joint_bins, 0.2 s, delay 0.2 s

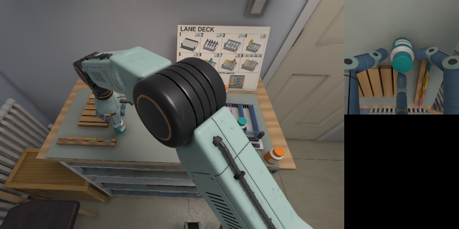R joints -47 45 67 -6 63 -102, 416 456 950, -1 0 -100, -88 48 1, 51, tips 0 -33 146, 29 17 147, -30 17 146. Torso joints 272. Base. Head 3 54. Camera 46 214 1512, 59 3 -81, 5 -100 0

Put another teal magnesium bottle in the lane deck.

128 128 128 128 128 128 78 128 131 128 125 126 128 131 126 128 128 128 128 128 128 128
